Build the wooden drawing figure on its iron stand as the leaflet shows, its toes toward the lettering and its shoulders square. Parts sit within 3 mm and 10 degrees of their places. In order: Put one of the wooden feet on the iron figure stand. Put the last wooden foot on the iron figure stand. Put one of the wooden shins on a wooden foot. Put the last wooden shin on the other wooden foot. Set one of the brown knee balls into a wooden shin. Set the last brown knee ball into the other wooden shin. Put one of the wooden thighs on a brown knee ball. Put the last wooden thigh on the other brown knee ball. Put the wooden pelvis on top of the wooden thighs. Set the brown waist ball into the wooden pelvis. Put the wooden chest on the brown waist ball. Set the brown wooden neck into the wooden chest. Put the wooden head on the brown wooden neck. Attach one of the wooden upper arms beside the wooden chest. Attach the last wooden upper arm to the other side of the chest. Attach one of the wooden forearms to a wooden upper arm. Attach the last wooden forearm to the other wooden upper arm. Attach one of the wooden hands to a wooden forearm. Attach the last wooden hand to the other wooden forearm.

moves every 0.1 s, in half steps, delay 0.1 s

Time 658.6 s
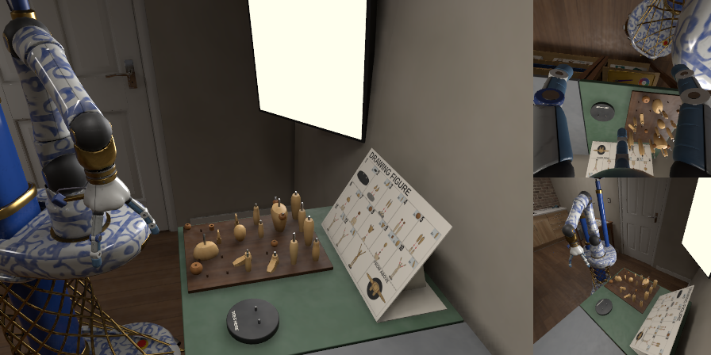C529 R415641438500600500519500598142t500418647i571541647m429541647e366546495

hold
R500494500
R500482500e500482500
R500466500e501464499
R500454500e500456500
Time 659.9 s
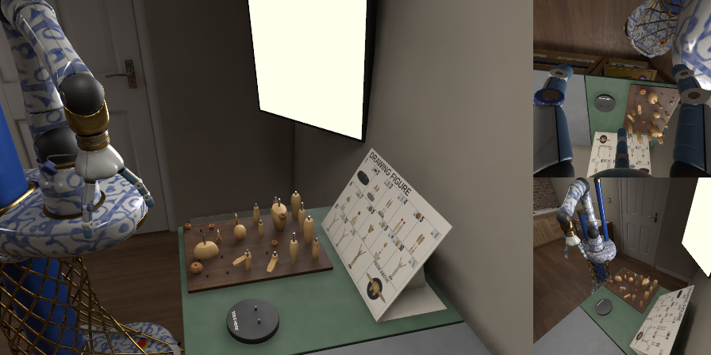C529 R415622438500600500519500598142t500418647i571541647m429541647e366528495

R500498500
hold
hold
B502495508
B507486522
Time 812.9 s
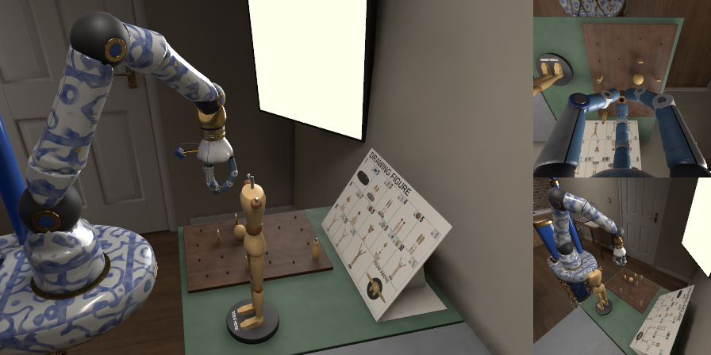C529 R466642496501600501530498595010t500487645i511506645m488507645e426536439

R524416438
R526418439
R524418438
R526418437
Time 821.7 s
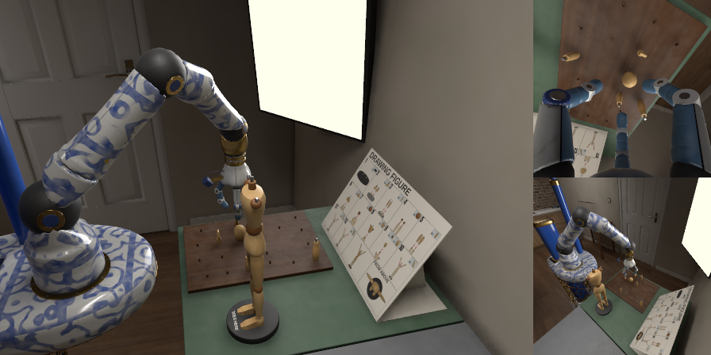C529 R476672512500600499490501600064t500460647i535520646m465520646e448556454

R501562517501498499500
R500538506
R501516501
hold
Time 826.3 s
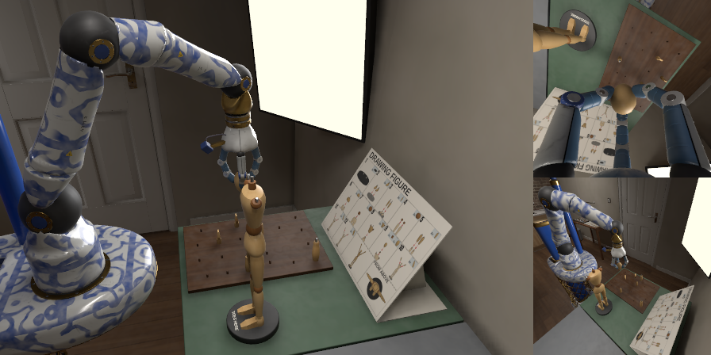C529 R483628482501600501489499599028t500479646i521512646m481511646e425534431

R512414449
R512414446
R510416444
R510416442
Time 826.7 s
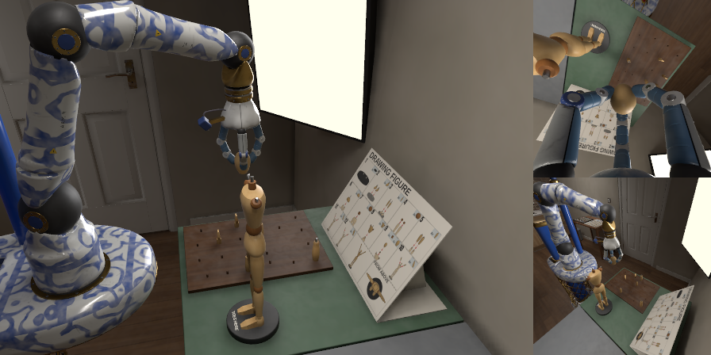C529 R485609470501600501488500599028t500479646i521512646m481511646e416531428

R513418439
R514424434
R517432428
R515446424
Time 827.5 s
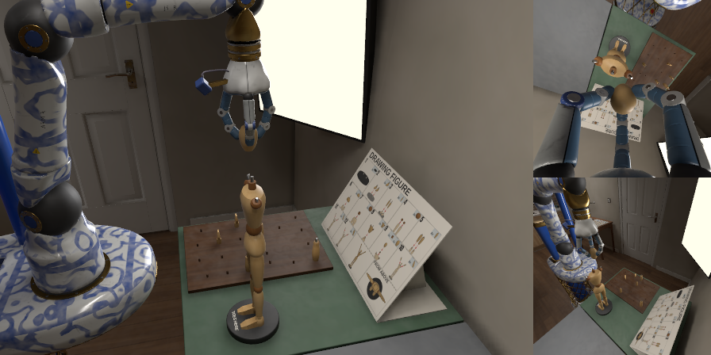C529 R491582441501600500488500599028t500479646i521512646m481511646e411530424

R502532486t500507497i492495497m508494496
R501522496
Rt500508496i491495496m509493495
Rt500507497i492495497m508494496
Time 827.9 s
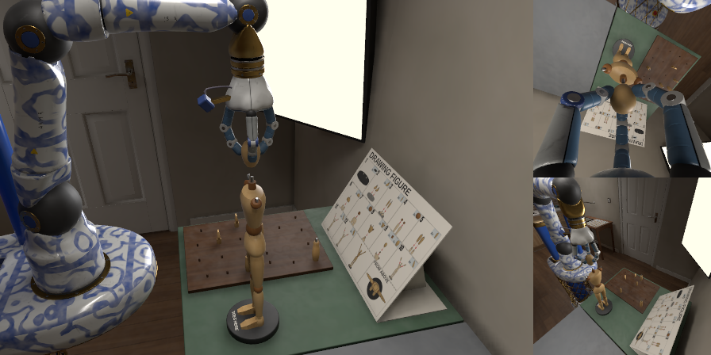C529 R492588436501600500488500599028t500479646i521512646m481511646e411530423

hold
hold
hold
hold
R499502501
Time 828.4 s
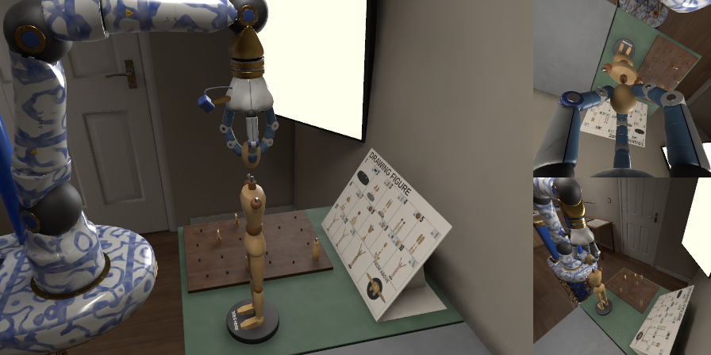C529 R492588436501600500488500599028t500479646i521511646m481511646e411530423

R499506501
R500508500
R500510500
R500510500
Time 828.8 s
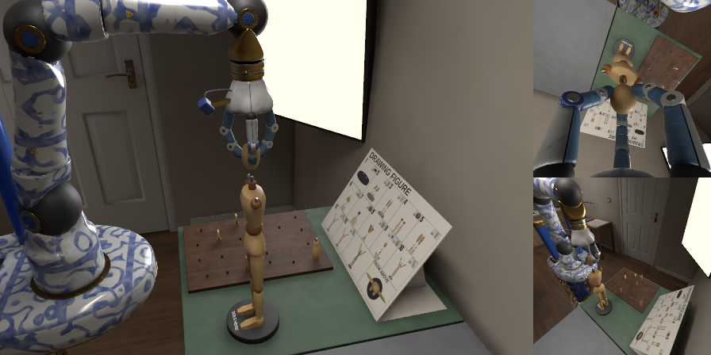C529 R492590436501600500488500599028t500479646i521511646m481511646e411530423

R499510501
R500510500
R500510500
R500510500
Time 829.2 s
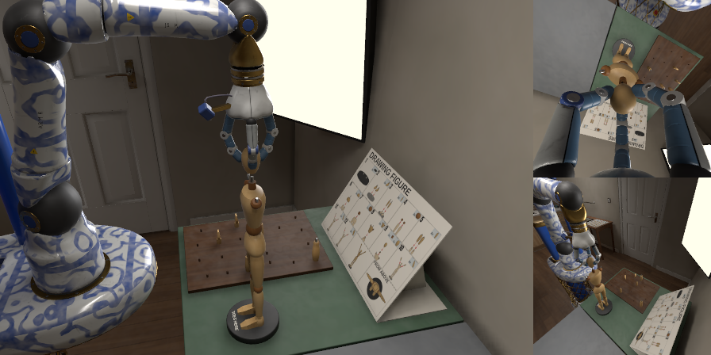C529 R492592436501600500488500599028t500479646i521511646m481511646e411529423

R500510500
R500508500
R500508500
R500506500
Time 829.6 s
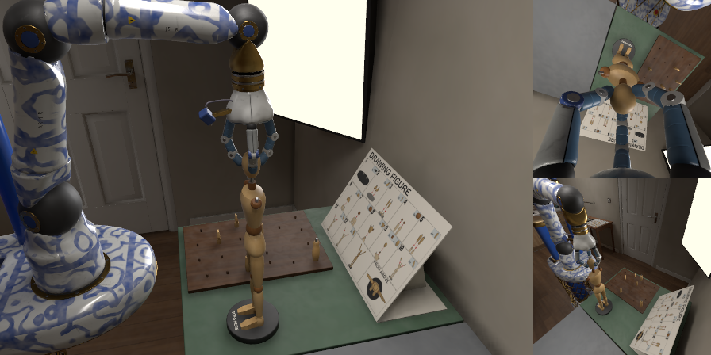C529 R492594436501600500488500599028t500479646i521511646m481511646e411530423

R500506500
R500508500
R500508500
R500508500
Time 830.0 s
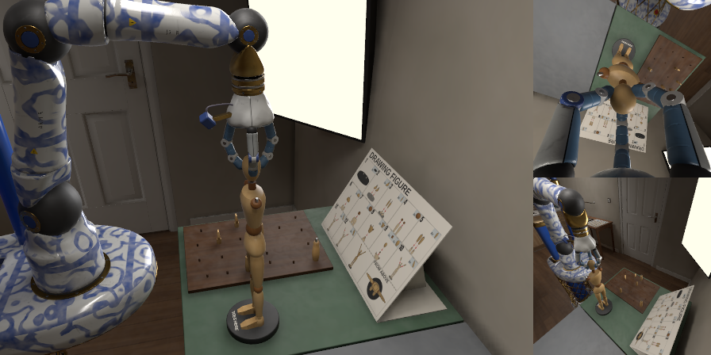C529 R492596436501600500488500599028t500479646i521511646m481511646e411530423

R500508500
hold
R500502500
hold
R500500500t501508497i491495496m508493496
Rt501509497i490494495m509492495
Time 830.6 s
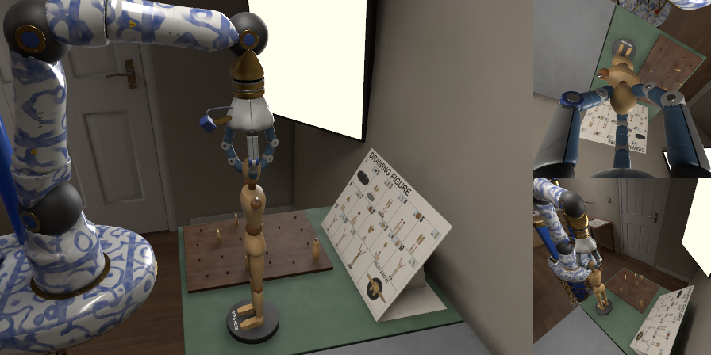C529 R492597436501600500488500599028t500479646i521511646m481511646e411530423

hold
hold
hold
hold
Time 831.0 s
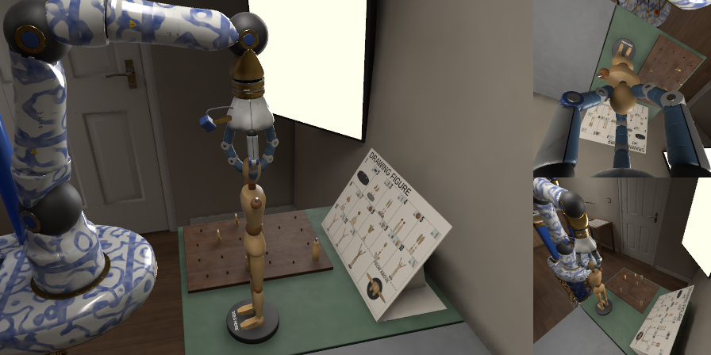C529 R492597436501600500488500599028t500478647i521511645m481510646e411530423

Rt500509497i492495497m509494496
Rt500504499i496498499m504497499
Rt500499500i501500500m499500500
Ri501500500m499500500
Rt500498500i501501500m499501500
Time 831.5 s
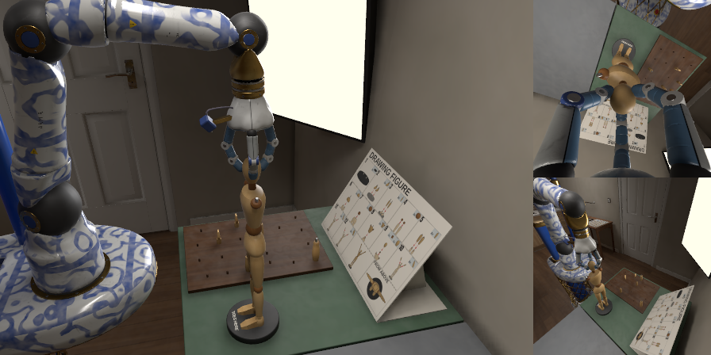C529 R492597436501600500488500599029t500478647i521512646m480510646e411530423

Rt500498500i502501500m498501500
Rt500496500i503502500m497502500
Rt500490500i509505500m492505500
Rt500489500i509506501m491506500
Ri506504501
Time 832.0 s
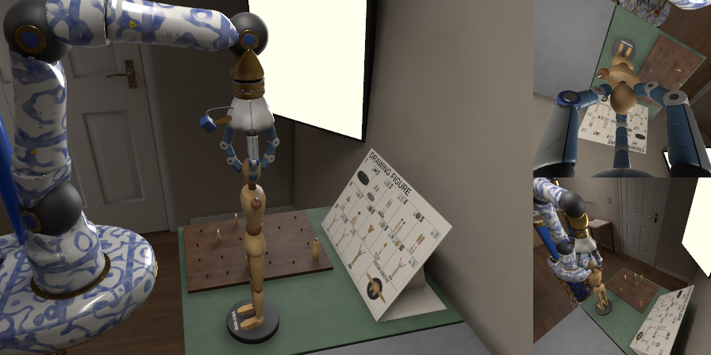C529 R492597436501600500488500599039t500472647i525514646m476512646e411530423

hold
Rm498502500
hold
R499482499
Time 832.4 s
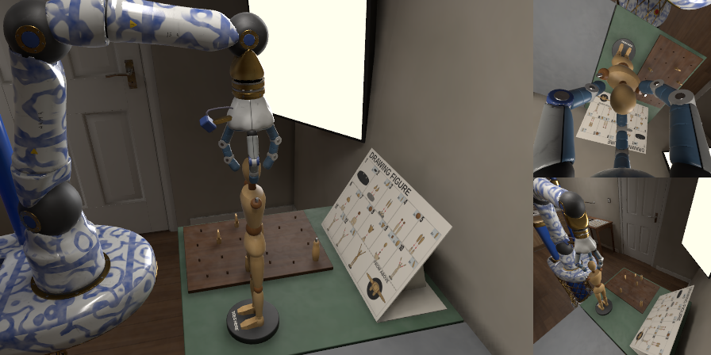C529 R492597436501600500488500599055t500464647i531518647m469517647e411530423

R500460500
R507450507
R515450516
R531468534
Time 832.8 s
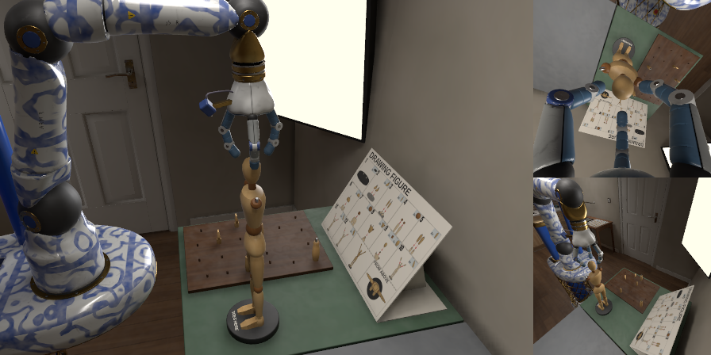C529 R493589437501600500489500599056t500464647i531518647m469518647e411530423

R546494550
R552520556
R549542556
R543560553
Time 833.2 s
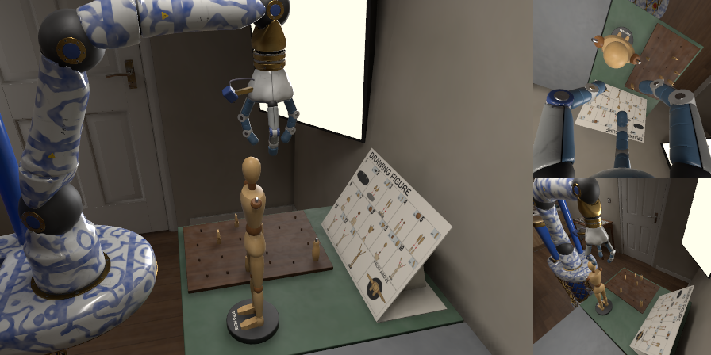C529 R502589448500600500489500599056t500464647i531518647m469518647e423533423

R541574553
R539582552
R536586549
R533588547
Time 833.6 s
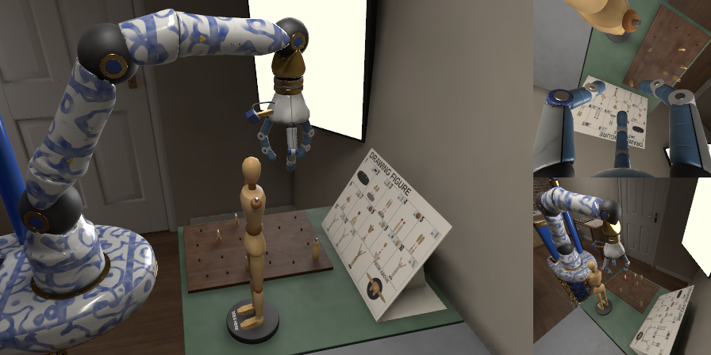C529 R511606460500600500489500599056t500464647i531518647m469518647e435539426

R532588545
R530590544
R530590544
R530592544
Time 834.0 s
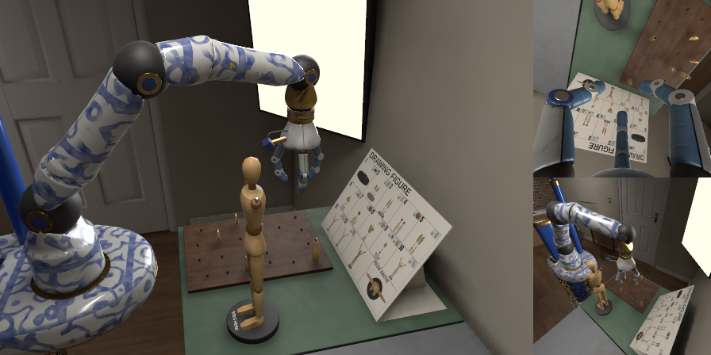C529 R518625470500600500489500599056t500464647i531518647m469518647e446547430

R530592544
R529590543
R529592543
R529594543
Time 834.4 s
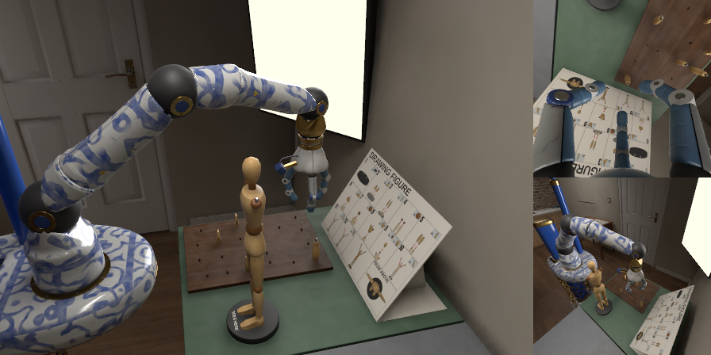C529 R525646480500600500489500599056t500464647i531518647m469518647e457559437

R527594541
R526592537
R523592532
R515580522
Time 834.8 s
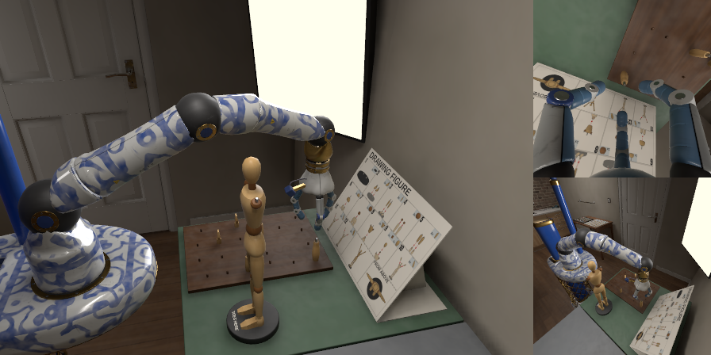C529 R530666488499600500489500599056t500464647i531518647m469518647e466575445

R509562511
R503536503
hold
hold
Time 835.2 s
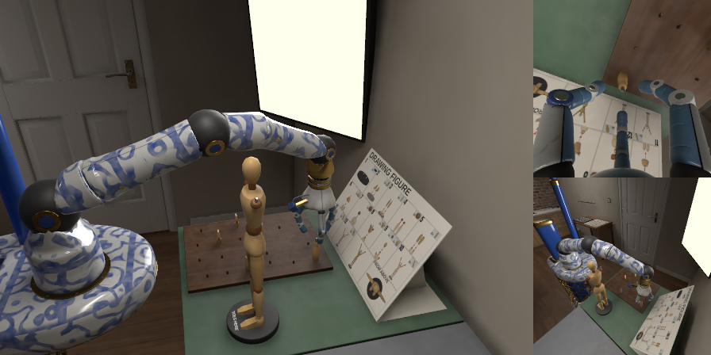C529 R532678491500600500489500599056t500464647i531518647m469518647e469585449

hold
R500500500
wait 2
R500514500t500505500i496498500m503498500
R500530500t500510500i491495500m508495500
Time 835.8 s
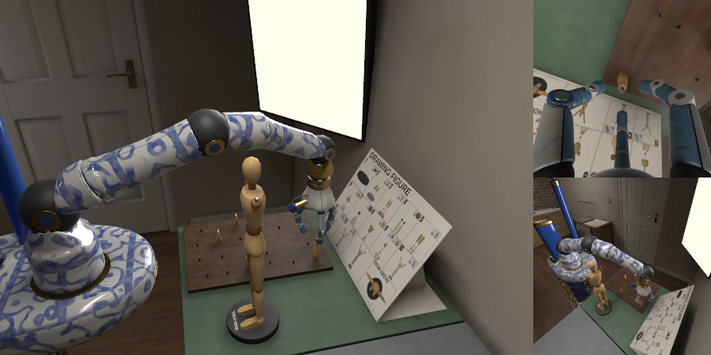C529 R532678491501600500489500599056t500464647i531518647m469518647e469585449

R501540501t500513500i489494500m510494500
R500544500t500513500i489494500m510494500
R500546500t500512500i489494500m511494500
R501542501t500506500i495497500m506496500
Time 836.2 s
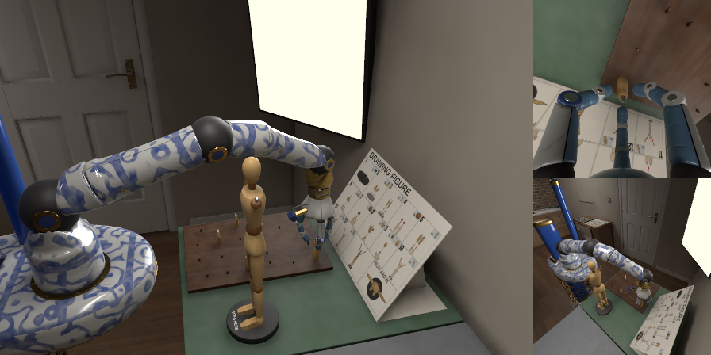C529 R532686491500600500489500599033t500477647i522512647m477513647e470590450

R500538500t500504500i495497500m505497500
R499530499t500503499i497498499m503499499
R500516500t500507497i492495496m507496496
Rt500501500i499499500m502499500
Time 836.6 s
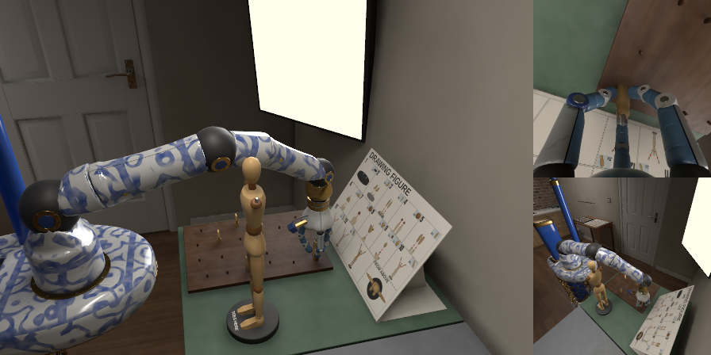C529 R532695491500600500489500599018t500484647i515509647m484509647e471595451

Ri499500500
Rt500499500m502499501
hold
hold
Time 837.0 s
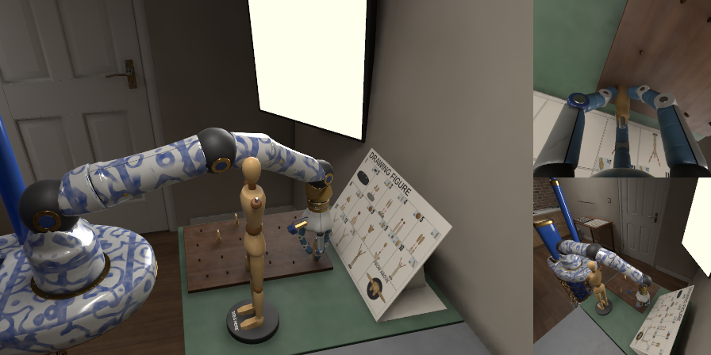C529 R532695491501600500489500599017t500484647i515508647m485509647e471596451

Ri498499499
hold
Rt500501500m503499499
hold
Rt500502499i497499499m503498498
Rt500502499
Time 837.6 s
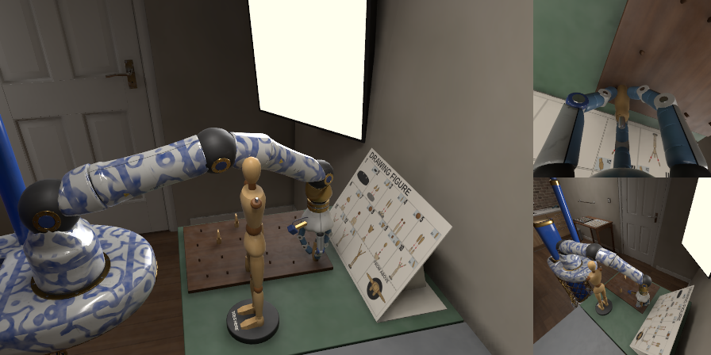C529 R532695491501600500489500599017t500483647i515508647m486508647e471596451

hold
hold
Rt500504499i495497498m506497498
Rt500507497i491495495m510494495
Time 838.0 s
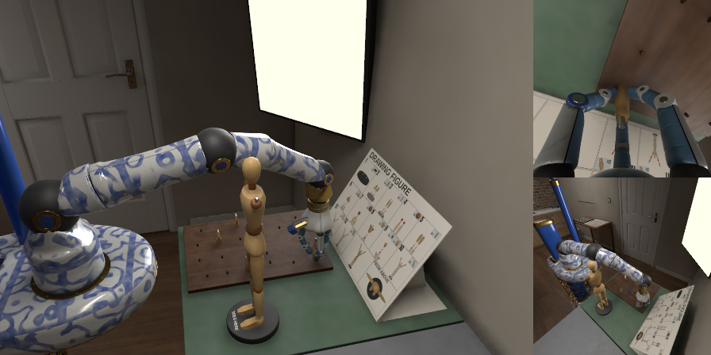C529 R532695491501600500489500599016t500484647i514508647m486508647e471596451

Rt500510495i487493493m514492493
hold
hold
hold
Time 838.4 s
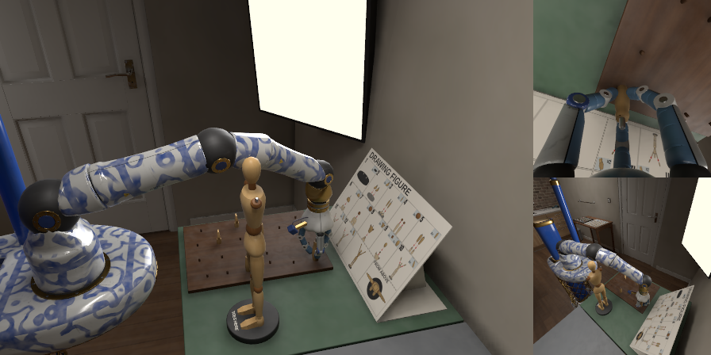C529 R532695491501600500489500599014t500485646i514508646m487508647e471596451

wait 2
R499476499
R498452496
R497430486
R495416473501502501500
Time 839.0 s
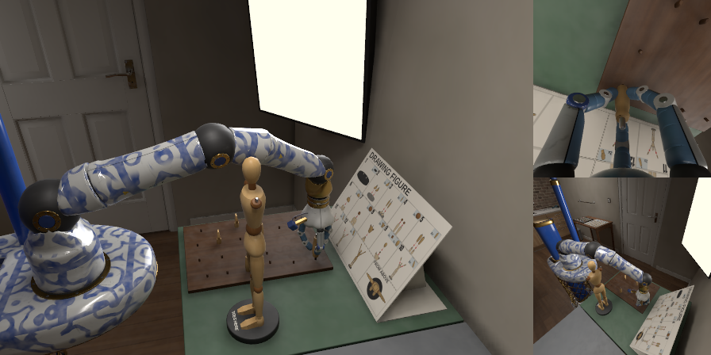C529 R532690491501600500489500599014t500485646i514508646m487508647e470591450

R494410459506504503500
R492412449507506504500
R490412442510508504500e480434436
R489416438510510504500e479440432
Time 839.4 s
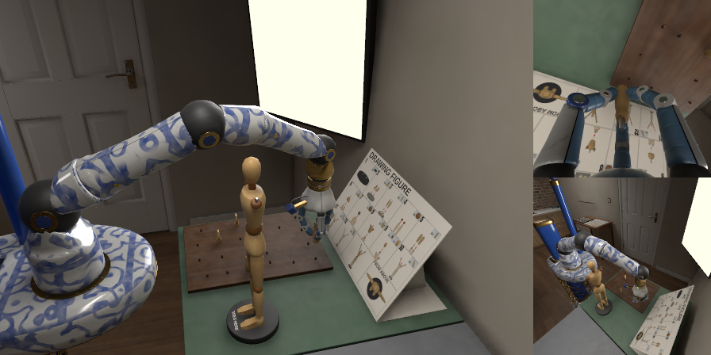C529 R531671482500600504492496600014t500485646i514508646m487508647e467576441

R490418434512510505500e475446436
R490420434512510505500e471450440
R489420433512510505500
R488420430512510505500
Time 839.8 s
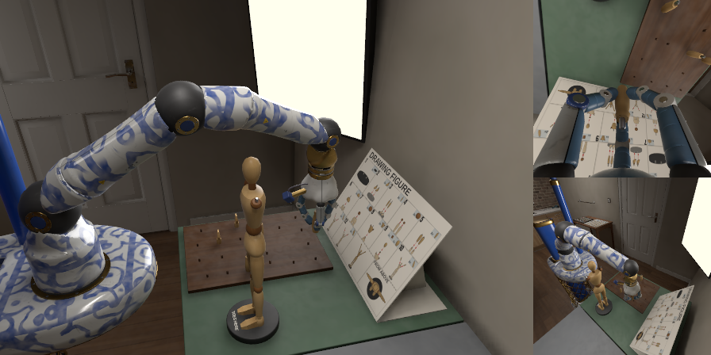C529 R529653469499599512500488599014t500485646i514508646m487508647e461562427

R488422430512510508500
R490422431512508508500
R490422431512508505500
R490420431512510505500
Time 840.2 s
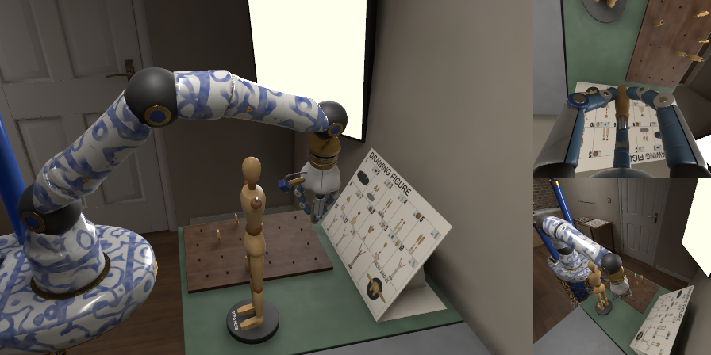C529 R526635454496598521507480598014t500485646i514508646m487508647e453554416

R487420431512510508500
R487424431512510508500
R484424431512508508500
R479422434510508507500
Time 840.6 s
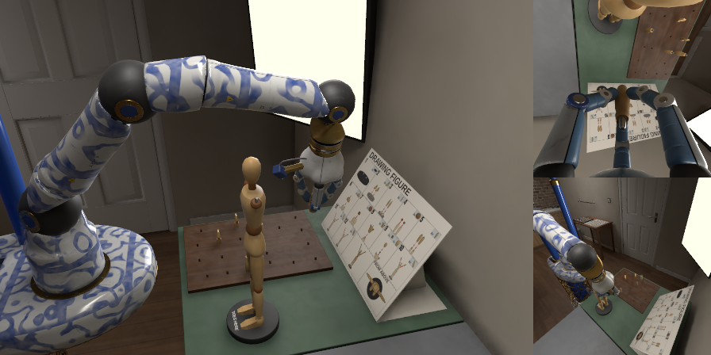C529 R523618438494595529516472595014t500485646i514508646m487508647e447549408

R472424436510510507500
R465428438512510508500
R459438444512508508500
R451446453510506507500
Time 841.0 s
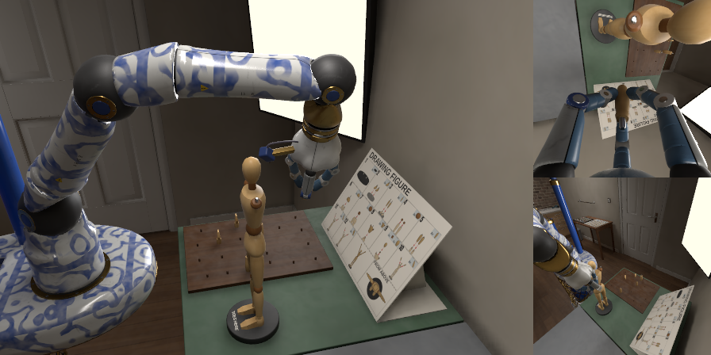C529 R517601424493592538524465591014t500485646i514508646m487508647e440546402

R439456463509506505500
R431468472509506505500
R433486485506504505500
R442506495
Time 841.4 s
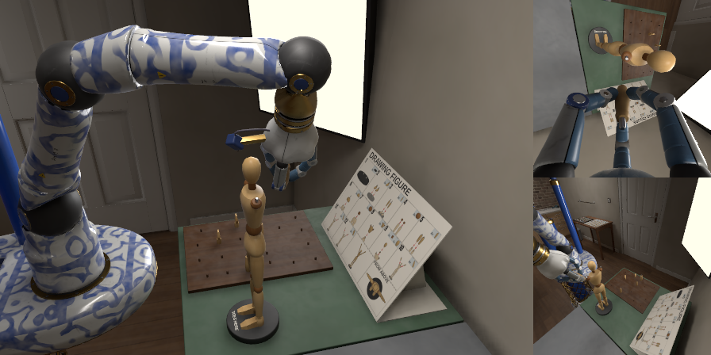C529 R504591416492589544530460587014t500485646i514508646m487508647e429540400

R462522506502500504500
R482530514
R495520509
R499506504500500500500
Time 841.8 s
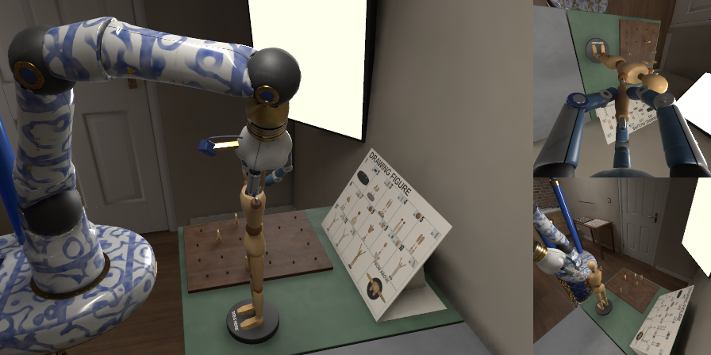C529 R495595417490588546532459586014t500485646i514508646m487508647e421536403

hold
hold
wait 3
R499500501
R499504504
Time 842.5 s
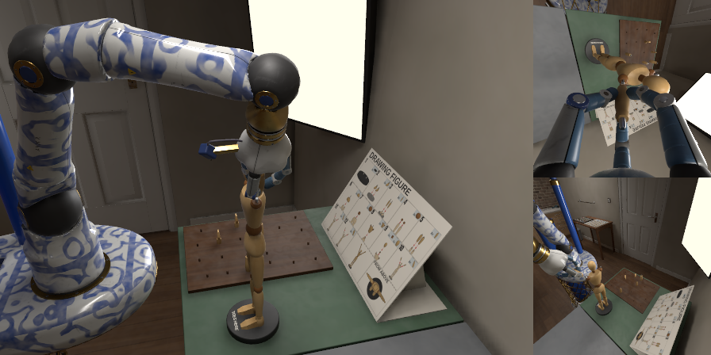C529 R495596417490588546532459586014t500485646i514508646m487508647e421536403

R500506506
R500508506
R497508506
R497508506
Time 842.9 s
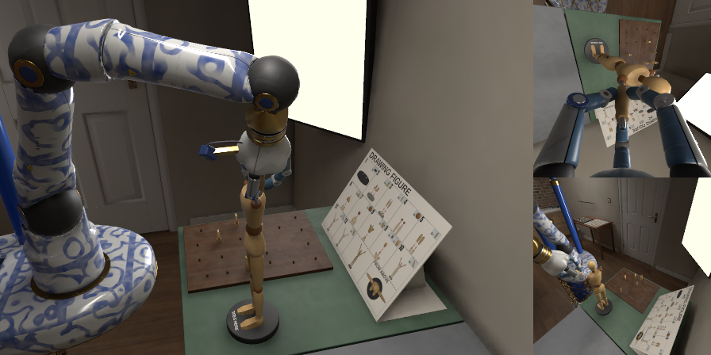C529 R495597418490588546532459586014t500485646i514508646m487508647e421535403

R499508504
R500510506
R499508504t500508496i487495494m513492492
R499506504
